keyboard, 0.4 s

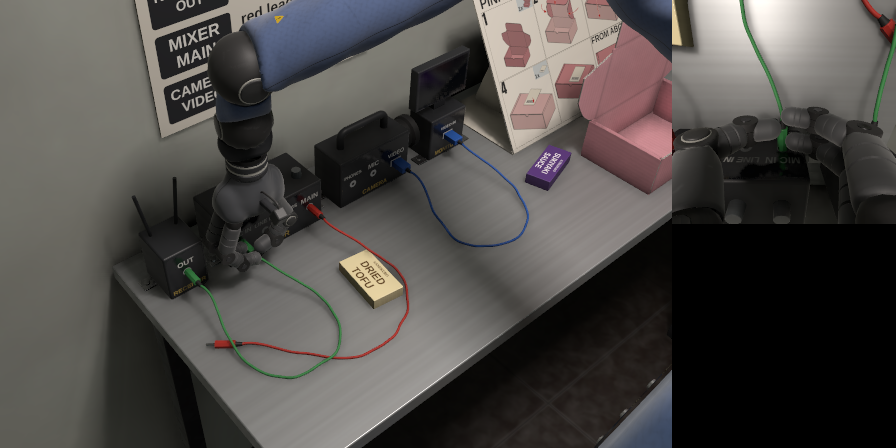R -133 859 859, -3 100 4, -81 0 -59, 2, tips 0 -15 159, 15 6 161, -15 13 160. Base. Camera 903, 0 68 73, 100 0 0

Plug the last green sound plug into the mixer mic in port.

> z23 thumb 0 -15 3 index 0 19 3 middle 0 15 2
